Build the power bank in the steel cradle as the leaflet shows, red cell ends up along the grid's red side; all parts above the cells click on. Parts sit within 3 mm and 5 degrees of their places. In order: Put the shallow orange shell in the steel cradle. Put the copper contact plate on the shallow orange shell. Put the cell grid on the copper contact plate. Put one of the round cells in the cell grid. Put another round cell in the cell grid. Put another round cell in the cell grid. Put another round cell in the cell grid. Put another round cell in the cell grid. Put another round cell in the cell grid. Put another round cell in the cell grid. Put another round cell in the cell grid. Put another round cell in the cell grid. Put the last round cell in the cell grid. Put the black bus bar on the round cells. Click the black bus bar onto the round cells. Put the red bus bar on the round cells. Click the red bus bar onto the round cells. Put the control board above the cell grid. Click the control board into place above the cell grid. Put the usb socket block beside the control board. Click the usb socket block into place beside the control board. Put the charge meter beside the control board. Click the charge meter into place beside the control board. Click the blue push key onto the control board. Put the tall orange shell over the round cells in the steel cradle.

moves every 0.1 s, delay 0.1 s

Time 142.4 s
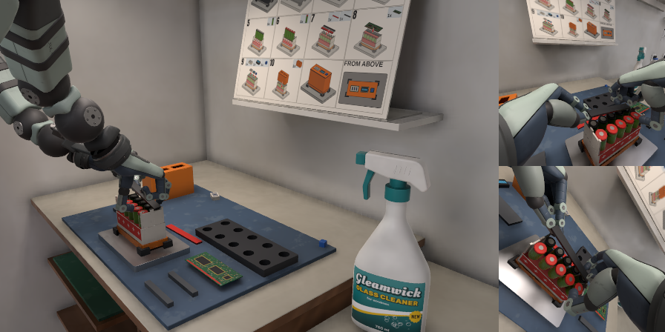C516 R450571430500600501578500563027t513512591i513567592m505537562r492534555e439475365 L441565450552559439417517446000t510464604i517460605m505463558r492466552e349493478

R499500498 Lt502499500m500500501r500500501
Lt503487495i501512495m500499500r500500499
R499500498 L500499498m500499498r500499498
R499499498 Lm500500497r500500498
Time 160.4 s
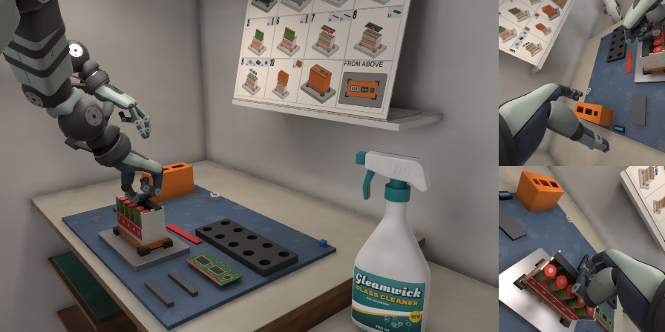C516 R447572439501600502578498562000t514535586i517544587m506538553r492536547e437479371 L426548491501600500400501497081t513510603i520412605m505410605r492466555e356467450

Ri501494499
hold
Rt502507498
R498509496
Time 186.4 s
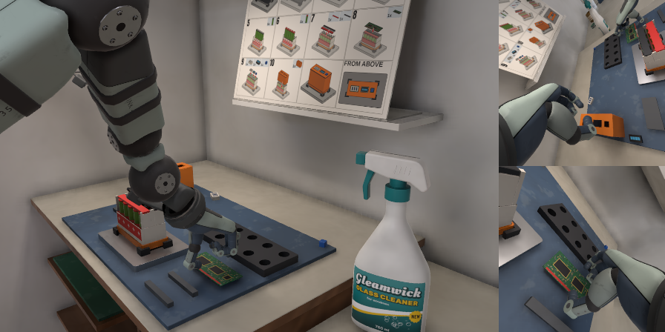C516 R481589410500600500578500562031t513510591i513569591m506537563r492533556e465489348 L435547494501600500401501517010t515477591i514445592m505464563r492466555e345484471

R499507498500500500500t500502500i500498500
R500505498t500505500i500495500
R500503498i501495500 L500499498
Rt501505500i501495500
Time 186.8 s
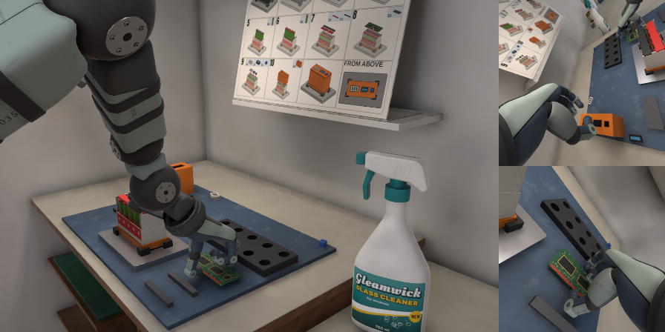C516 R481592410500600500578500562026t513512591i513566592m506537563r492533556e466491348 L435547494501600500401501517010t515477591i514445592m505464563r492466555e345484471

Rt500501500i500499500
Rt500503499i500497499m500500498r500501498
Ri500496499m500500497r500500497
Rt501504499i501495499
R500497499m500500497r500500498
R500493499m500500497r500500498
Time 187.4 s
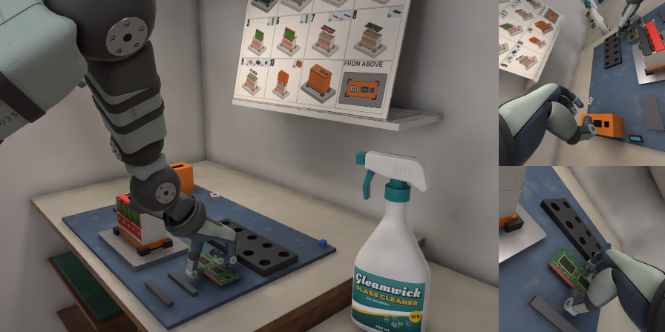C516 R481592410500600500578500562025t513514590i513565591m506537560r492534553e466491348 L435547494502600500401501517010t515477591i514445592m505464563r492466555e346484471

R499489499t500504500r500500498
R499484499m500500497r500500498
R500477499
R498471500m500500498r500501498e494487488
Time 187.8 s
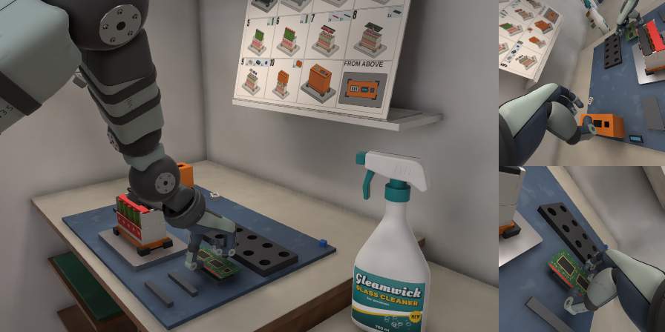C516 R481586410500600500578500562024t513514591i514564591m506537556r492534551e463486345 L435547494501600500401501517010t515477591i514445592m505464563r492466555e346484471

R491464504
R484460509
R474466517
R465476523500499500500m500501499r500501499
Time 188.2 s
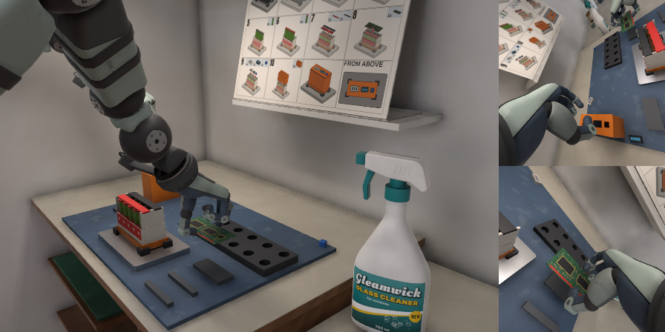C516 R476570414500600500578500562024t513514591i514564591m506537555r492535549e456478345 L435547493501600500401501517010t515477591i514445592m505464563r492466555e346484471

R461484526
R460489526
R459493526
R461496525
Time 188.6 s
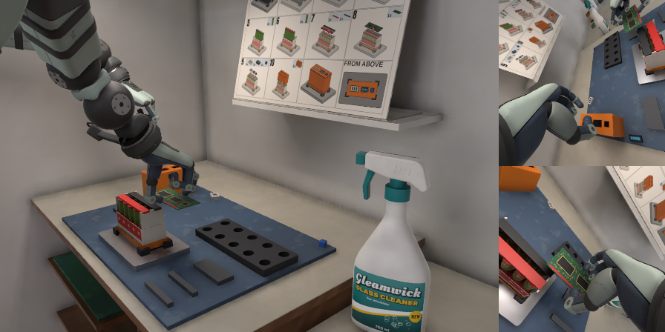C516 R459564426500600500578500563024t513514591i514564591m506538554r492536548e444474357 L435547494501600500401501517010t515477591i514445592m505464563r492466555e346484471

R467501521
R474507516
R484511509
R492511504
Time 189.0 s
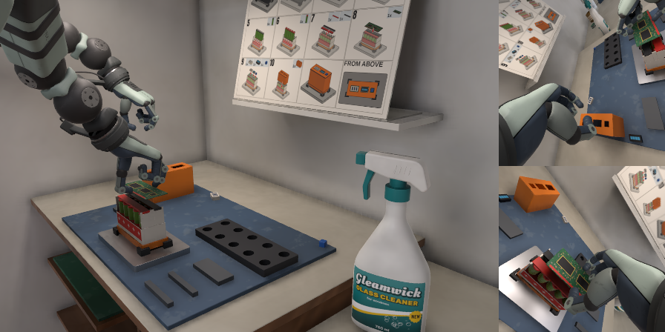C516 R446566436500600500578500563024t513514591i514564591m506538554r492536548e437476367 L435547494502600500401501517010t515477591i514445592m505464563r492466555e346484471

R498507500
hold
hold
hold
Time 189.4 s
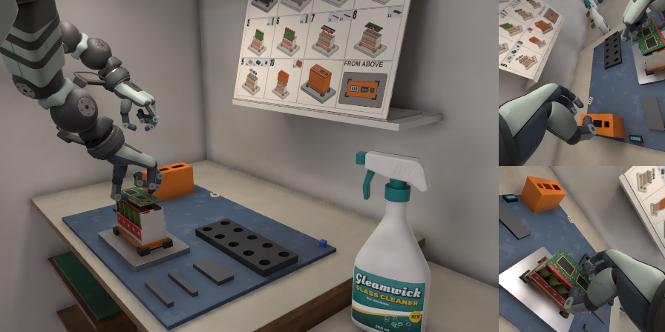C516 R445568437500600500578500563024t513514591i514564591m506538554r492536548e436477369 L435547494501600500401501517010t515477591i514445592m505464563r492466555e346484471

hold
hold
R500501498
R500504497502501501500
R500504497
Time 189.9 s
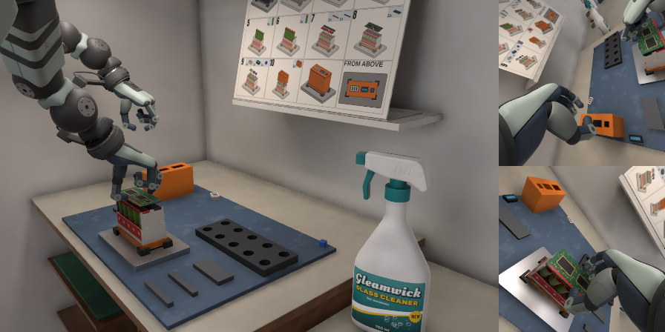C516 R445569437500600501578500563024t513514591i514564591m506538554r492536548e437477369 L435547494502600500401501517010t515477591i514445592m505464563r492466555e346484471

R500502498t501503499i500497499
R500501499t500501500i500499500
Rt500499500i500501500
hold
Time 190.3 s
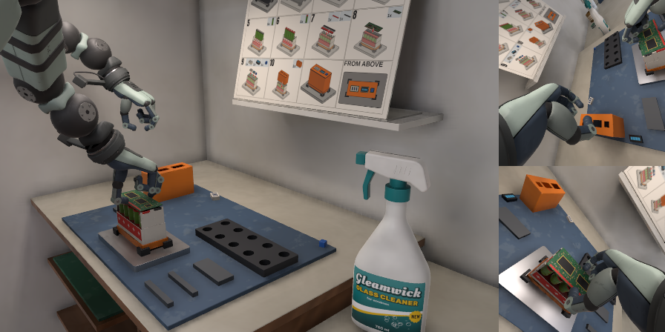C516 R445570436499600502578500562024t514514591i513564591m506538554r492536548e437477369 L435547494501600500401501517010t515477591i514445592m505464563r492466555e346484471

Rt499499500i500502500
Rt500498500i500502500
Rt499496500i499504500m500499503r500499502
Rr500499503
Rt500498500m500500505r500499504
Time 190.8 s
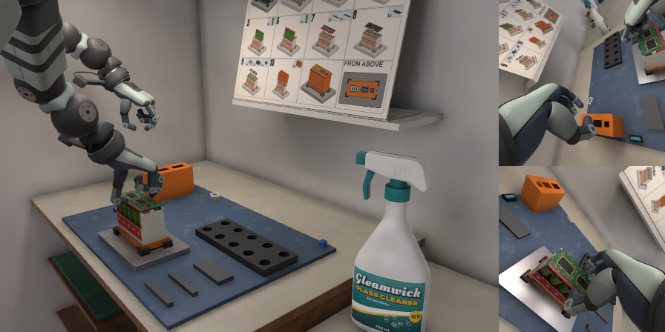C516 R445570436499600502578500562029t513511591i513568591m506537555r492535549e437477369 L435547494501600500401501517010t515477591i514445592m505464563r492466555e346484471

Rm500500505r500499504
Rr500499504
R500498498m500499503
R500497498r500500502e503502500
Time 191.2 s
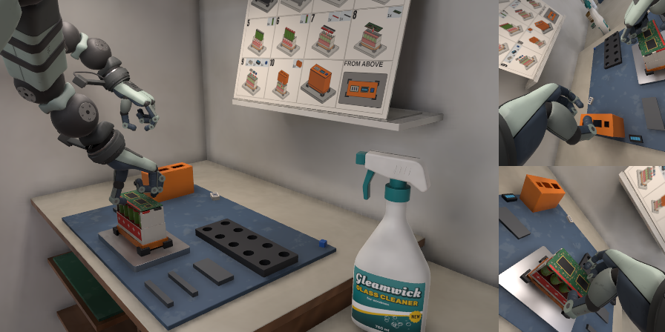C516 R445570436499600502578500562031t513510591i513569591m506537561r492534554e437477369 L435547494501600500401501517010t515477591i514445592m505464563r492466555e346484471

R499496498
R499496499t500501500i500498500
R500497499t500505500i500495500
R500498499t501508500i501495500
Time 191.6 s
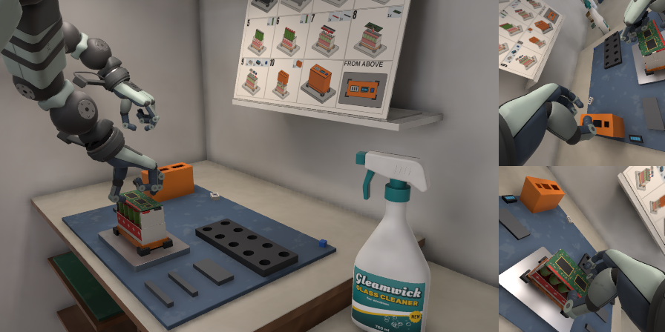C516 R445568436499600502578500562030t513510591i513568591m506536562r492534555e438477368 L435547494501600500401501517010t515477591i514445592m505464563r492466555e346484471

R499499499499500499500t501506500i501495500
R499500499i501495500
Ri500495500
hold
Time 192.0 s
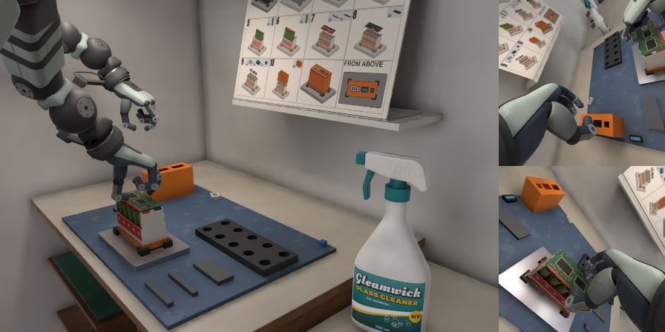C516 R445568437500600501578500562020t514517591i514562591m506536562r492534555e437477369 L435547494502600500401501517010t515477591i514445592m505464563r492466555e346484471

R500500498500499500500t500501499
Rt500502499
R500499499500500500500t500501499i501498499
R499499499i500501500
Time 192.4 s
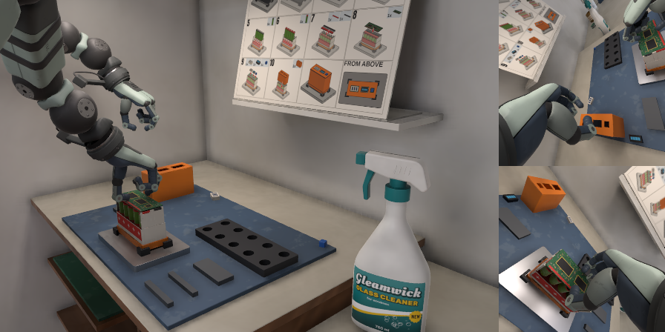C516 R445569436500600501578500563017t514518590i514559591m506536562r492534555e437477369 L435547494501600500401501517010t515477591i514445592m505464563r492466555e346484471

R499500498t500501500i500501500
R500505498
R500509498
R500510498
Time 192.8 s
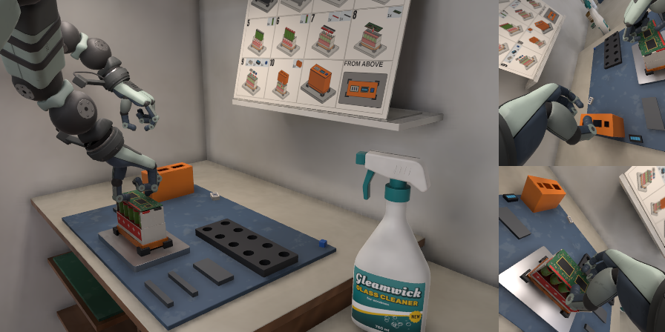C516 R445570437500600501578499563016t514519590i514559591m506536562r492534555e437478369 L435547494502600500401501517010t515477591i514445592m505464563r492466555e346484471

R499513498i500500501
R500516498t500503500i500497500
R500518499t501508499i501492499m500500498r500500498
R500518499t502515497i502485496m500500497
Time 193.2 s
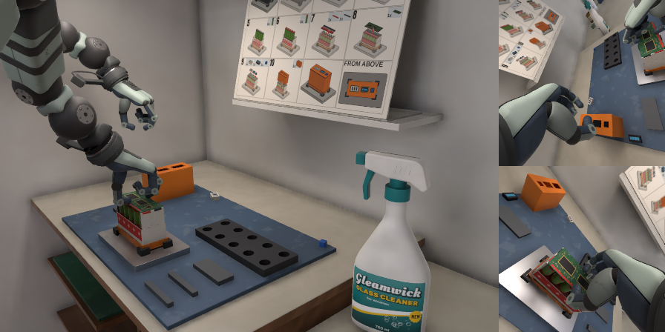C516 R445571436500600502578498562015t513520588i514560589m506536562r492534555e438479370 L434546493502600501401502517010t515477591i514445592m505464563r492466555e346484472

R500517498t503517497i503484495r500500497
Rt503514498i502488497m500500497
Rt502506502i500498502m500500497r500500498
Rt501500504i498505505r500500498
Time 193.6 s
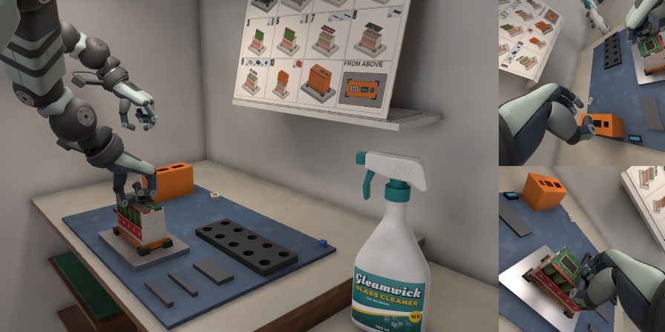C516 R444571436500600502578499563000t513531585i517546585m506536558r492534552e438479371 L434547493502600500401502517010t515477591i514445592m505464563r492466555e346484472

Rt501496504i498507505m500500497r500500498
Rt501493505i498508505r500500498
Rt501492505i498510505m500500498r500500498
Rt501491506i498511506m500501499r500501498
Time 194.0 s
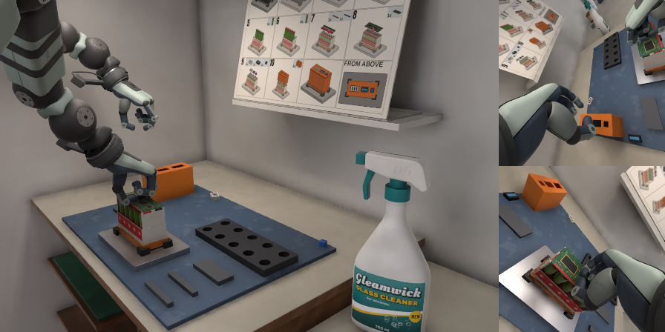C516 R445572437500600502578498563000t513531584i517546585m506536555r492534550e438479371 L434547493502600500401502517010t515477591i514445592m505464563r492466555e346484472

Rm500501500r500501499
Rt501492506i498510506m500501502r500501501
R500513497i498510506m500500503r500500502
R500505497t501492505m500500503r500500503
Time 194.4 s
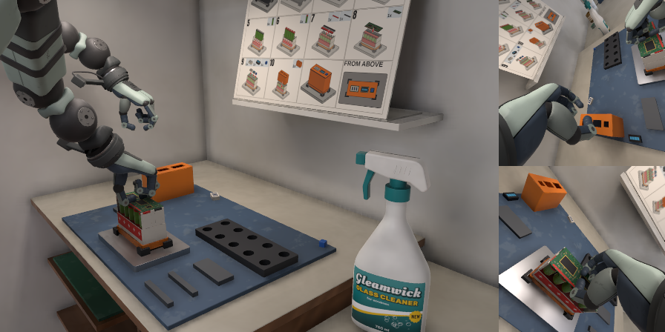C516 R445571437500600502578498563001t513529585i516549586m506537555r492535549e438479371 L434547493502600500401502517010t515477591i514445592m505464563r492466555e346484472

R500496497m500499503r500499503
R500493497
R499493497t500496502i499505502m500500502 L500499498t500501500i500498500
R499492497t499495502i499505501m500500502r500500502 L506505499500498500500t500502500
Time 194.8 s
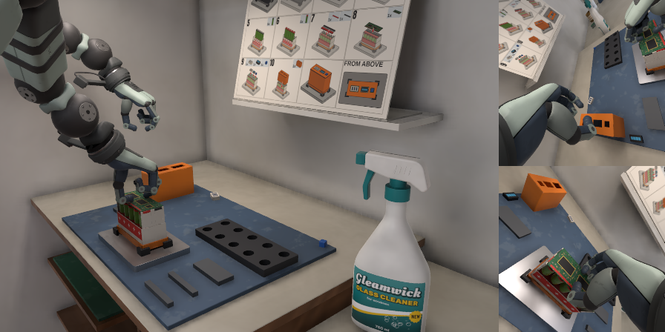C516 R445570437500600500578500563012t514522590i514557591m506536559r492534552e437477369 L435547494501600500401501517010t515477591i514445592m505464563r492466555e346484471

R500491497500499500500t499491501i499508500m500500503r500500502 L515513501500495500500
R506488492500497500500t498489501i499510500r500500503 L525523504500492500500
R514485485500493500500t498492500i499508500 L532530506500490501500
R524485476500490500500 L536532506500490500500
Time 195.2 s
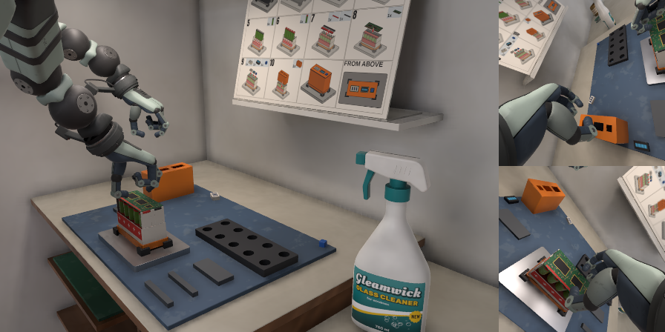C516 R447565434500600500575500566026t513512591i513566592m506536562r492534555e440474362 L443555495501600500400501507013t515479591i514443592m505464563r492466555e357488473

R529486469500488500500t500498500 L536531506500490500500
R531487465500486500500e534500448 L534531506500489500500
R531488465500486500500 L534531506501490499500
R532489465500486500500 L534531507501490499500
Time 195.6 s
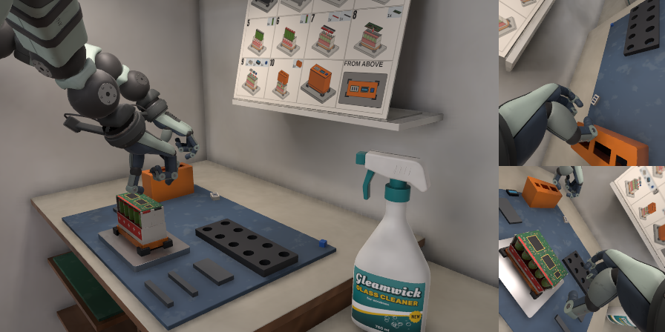C516 R460559421500600501561499579030t512510591i513569592m506536562r492534556e452473339 L459569498500600499400500491013t515479591i514443592m505464563r492466555e374497473

R532489466500486500500 L533530507500490500500
R532489466500486500500 L526525505500492500500
R532489466499486500500 L518517502501494500500
R531488466499486500500 L509508501
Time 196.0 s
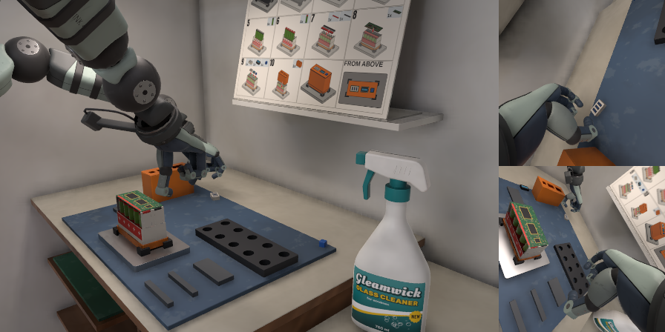C516 R474554405500600500544500590031t512509591i513569592m506536562r492534556e459479315 L473582501500600499402500478013t515479591i514443592m505464563r492466555e388508470

R529489467500487500500 L501501500500499499500
R524491473500489500500e505517473
R516494482500492500500 L498499500
R509496491500496499500
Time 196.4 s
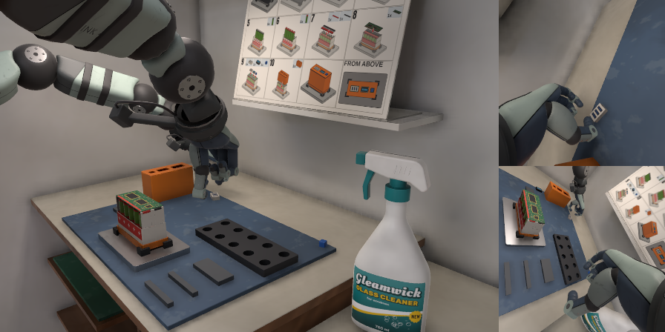C516 R486550392499600500527500596031t512509591i513569592m506536562r492534556e460486301 L474583501501600499403501476013t515479591i514443592m505464563r492466555e388509470

hold
R498499500499500500500
R498500500
hold
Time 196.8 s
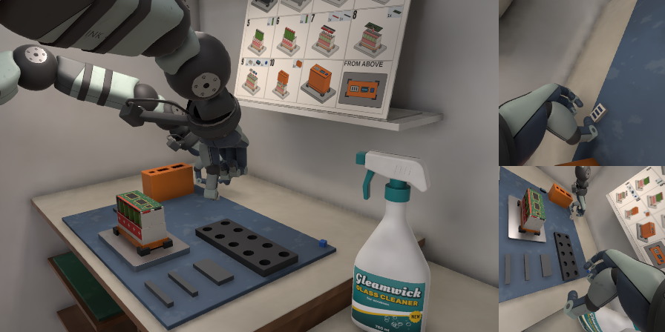C516 R487550390500600500525500597031t512509591i513569592m506536562r492534556e460486301 L475583501501600499403500476013t515479591i514443592m505464563r492466555e388509470

hold
hold
R498499500 L498499501
L497499501
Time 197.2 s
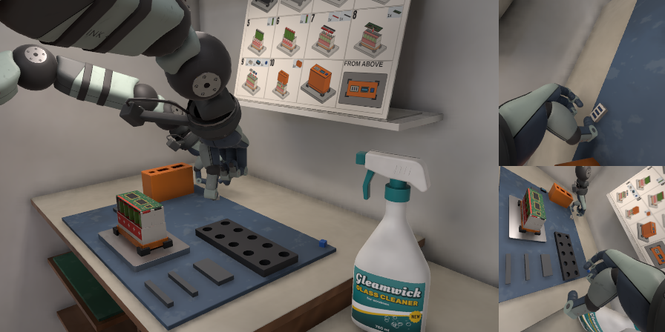C516 R487550390500600500525501597031t512509591i513569592m506536562r492534556e460486301 L475583501501600499403501476013t515479591i514443592m505464563r492466555e388509470

R498499500
hold
L499499500
hold
L499502498500499500500
L501507495501498500500
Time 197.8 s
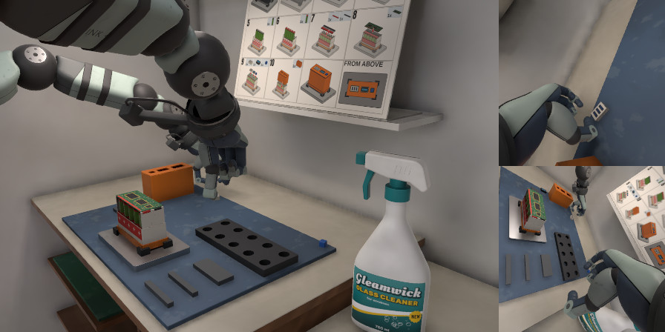C516 R487550391500600500525500597031t512509591i513569592m506536562r492534556e460486301 L474583501501600499403501476013t515479591i514443592m505464563r492466555e388509470

L502511494501498500500
L501513495500498500500
L500513497500498500500
L499511499
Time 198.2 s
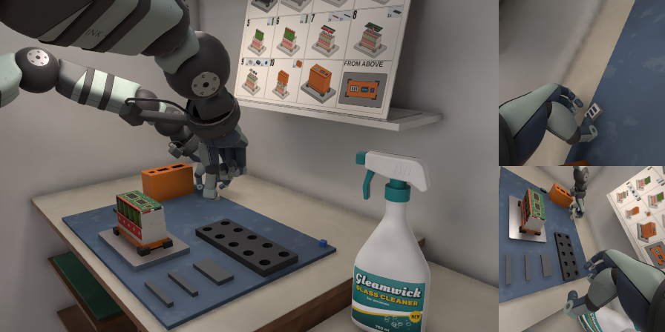C516 R487550391500600500525500597031t512509591i513569592m506536562r492534556e460486301 L475588499501600500404500473013t515479591i514443592m505464563r492466555e390511470

R498499500 L499508500t500497500i500504500
L499505499t500495500i500505500
L499502499i501505500
Li501505500
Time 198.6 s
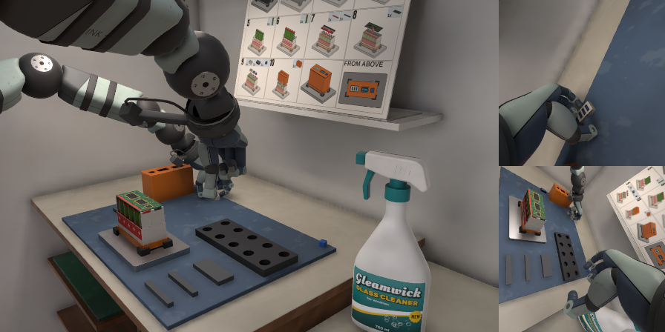C516 R487550391500600500525501597031t512509591i513569592m506536562r492534556e460486301 L475591499501600500404501473009t515476591i515446592m505464563r492466555e390513470

L498499500t500502499i500502499
Lt500499498i500504497m500500499r500500499
Lt500495497i501506496m500500497r500500497
L499498499t500492497i501506497
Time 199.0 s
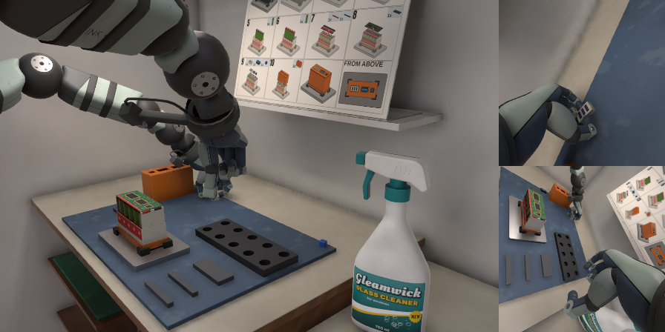C516 R487550391500600500525500597031t512509591i513569592m506536562r492534556e460486301 L475591499501600500404501473008t514476590i515449591m505464562r492466555e390513470

L499494499t501492497i501507497m500500497
L498490498m500500497r500500498
L496489495500499500500i501508497r500500498
L493488490500497500500m500500497r500500498
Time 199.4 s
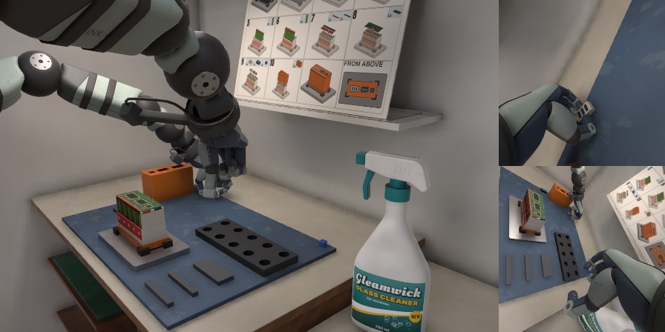C516 R487550391500600500525501597031t512509591i513569592m506536562r492534556e460486301 L475589499501600500404501473007t515475590i515448591m506463559r492466552e390511470

L490485483500496499500e489484502
L485483475500495500500m500500497r500500498e485480502
L480480468500494500500e483474499
L478479462500492500500
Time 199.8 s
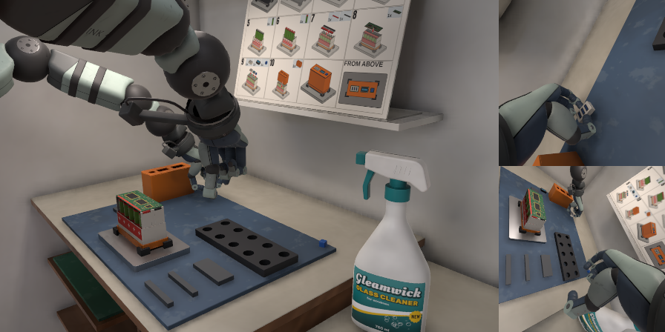C516 R487550391500600500525501597031t512509591i513569592m506536562r492534556e460486301 L470582490501600500406501466007t515475590i515449592m506463555r492466550e382500470

L477479460500492500500m500499498r500499498
L477480460500492500500
L477481461500492500500
L477481460500493500500
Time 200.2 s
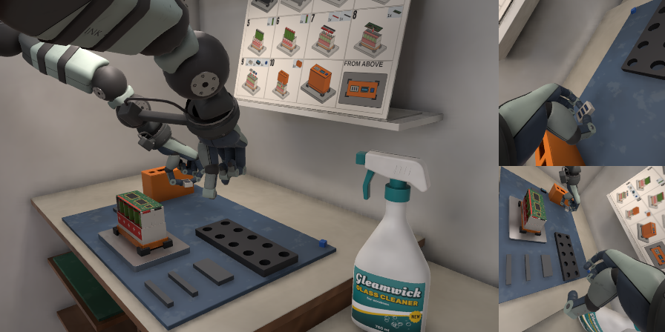C516 R487550391500600500525500597031t512509591i513569592m506536562r492534556e460486301 L461574475502600500410502456007t515475590i515449592m506463553r492466548e377490468

L477481460500492501500r500499499
L477481460500492501500
L477482460500492500500
L478486462499492500500e499483480
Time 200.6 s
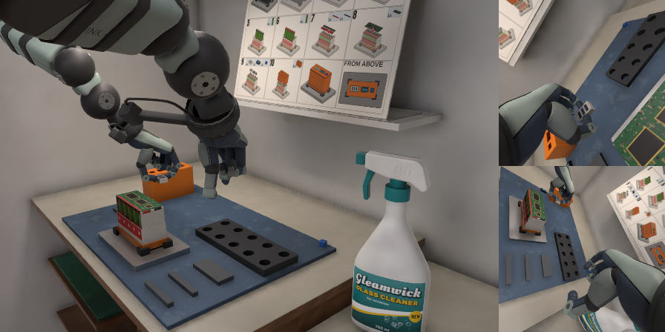C516 R487550391500600500525501597031t512509591i513569592m506536562r492534556e460486302 L449565456502600501417502444007t515475590i515449592m506462553r492465547e373477457

L481494467499494500500
L486502477500495500500
L491508487500496500500
L496509494
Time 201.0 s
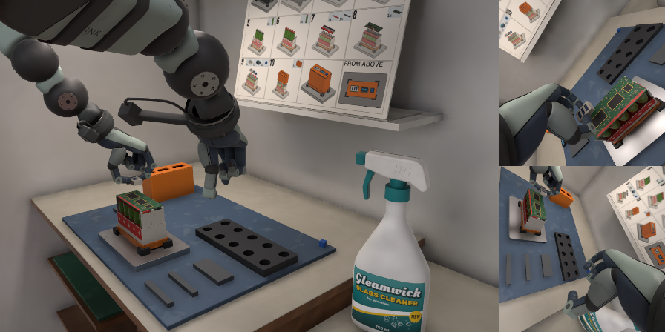C516 R487550390500600500525500597031t512509591i513569592m506536562r492534556e460486302 L441563443502600501422502437007t515475590i515449592m506462553r492464547e375473450

L498505498
hold
hold
hold
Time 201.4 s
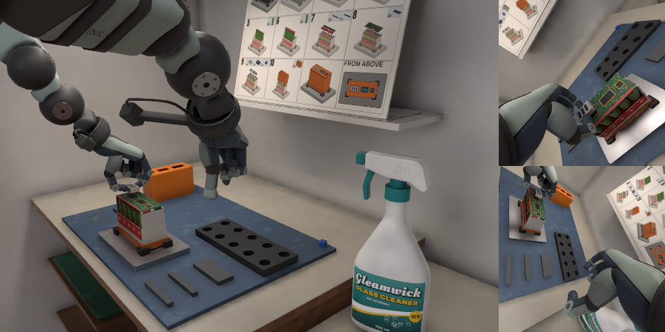C516 R487550391500600500525501597031t512509591i513569592m506536562r492534556e460486302 L441566442502600501423502436007t515475590i515449592m506462553r492464547e376473450

L498503500499499500500
L498506500
L498506500499500500500
L498504500t500494498i501506497
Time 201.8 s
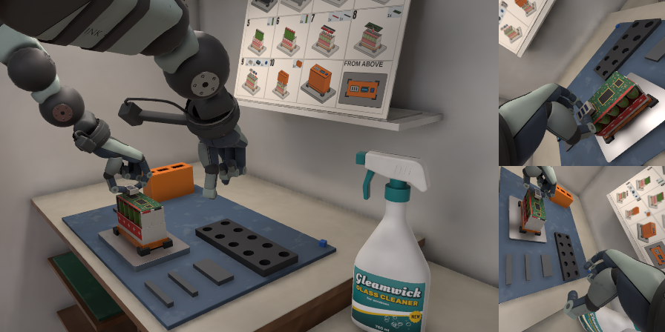C516 R487550391500600500525500597031t512509591i513569592m506536562r492534556e460486302 L441567442502600500423501436007t515475590i515449592m506462553r492464547e377474450

Lt500498499i500502499
Lt500501500i500499500
hold
Lt500502500i500499500
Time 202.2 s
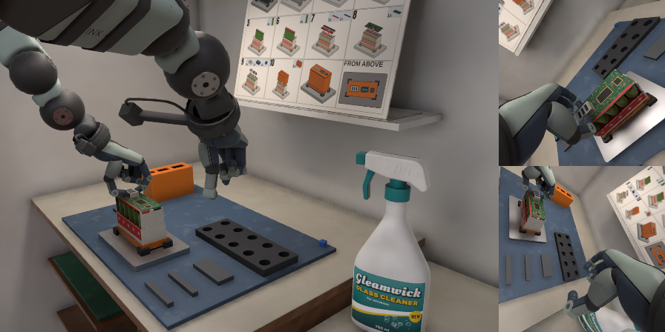C516 R487550391500600500525500597031t512509591i513569592m506536562r492534556e460486302 L441568442502600499423501436008t515475590i515447592m506462553r492464547e377475451

Li500499500
Lt500504500i500497500
Lt500503500
Lt500501500i500497500m500500501r500500501
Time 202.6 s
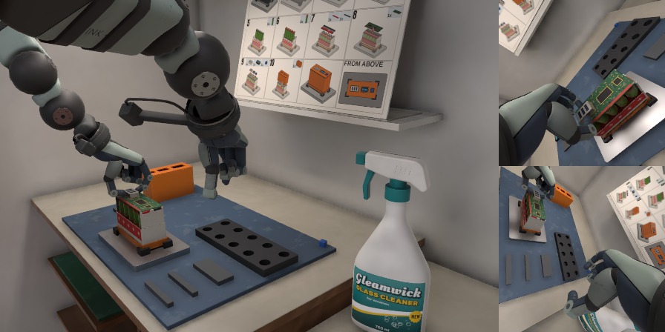C516 R487550391500600500525500597031t512509591i513569592m506536562r492534556e460486302 L441568442502600499423501436012t515478590i515445592m506462553r492464547e377475451

Lm500501505r500501504
L499499500m500500505r500502505
L499497500m500500505r500502506
L499495500m500500505r500501505
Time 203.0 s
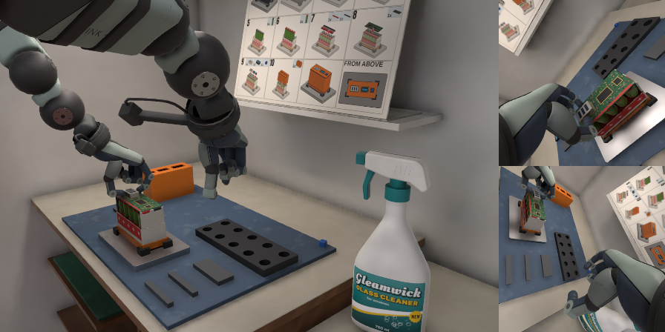C516 R487550391500600500525500597031t512509591i513569592m506536562r492534556e460486302 L441568442502600499423501436013t515479590i515443592m506463557r492466551e377474451

L499493500
L499492500t500499500i500502499m500500503r500500502
L498494500t500495500i500506499
L498496500i500505500
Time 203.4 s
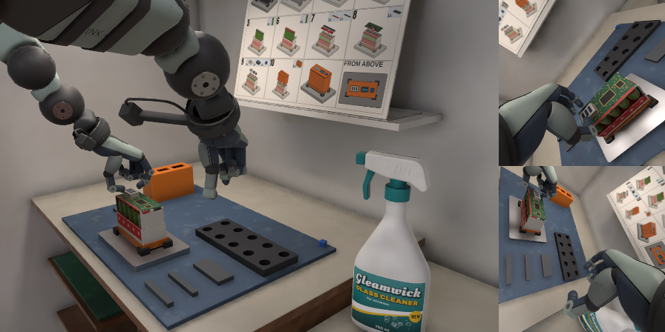C516 R487550391500600500525500597031t512509591i513569592m506536562r492534556e460486302 L441565442502600499423501436012t515478590i515444592m506463562r492467555e375473450

L499498500500501500500i500505500
L499500500500502501500i501505500
Lt500499500
Lt500498500
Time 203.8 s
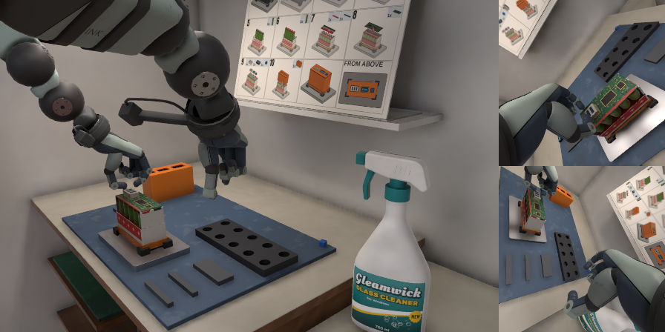C516 R487550391500600500525500597031t512509591i513569592m506536562r492534556e460486302 L441565442501600499422500437004t515473590i515450592m506463562r492467555e375473451

Lt500497500i500501500
Lt500497500
L499500499t500499499i500502499
L499504500t500500501i499500500
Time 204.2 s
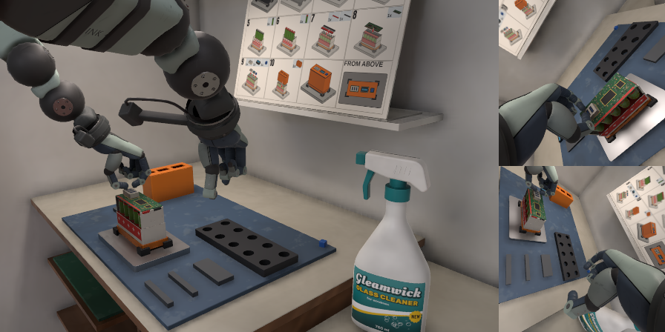C516 R487550391500600500525500597031t512509591i513569592m506536562r492534556e460486302 L441565442501600499422500437000t515471590i516452591m506463562r492467555e375473450

L499508500t500499499i500502499
L498509500t501492496i501507496m500500499r500499499
L498509500t501488494i502510494m500500497r500500497
L498511500t502488494i502510495
